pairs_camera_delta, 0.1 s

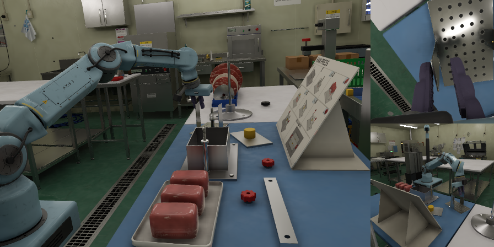R 46 -74 1239, 23 83 51, 87 7 -49, 20. Camera 364, -8 -96 -27

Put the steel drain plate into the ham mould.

position x=+2 y=+6 z=+0 rotation rx=+0.1 ry=+0.0 rz=+0.0
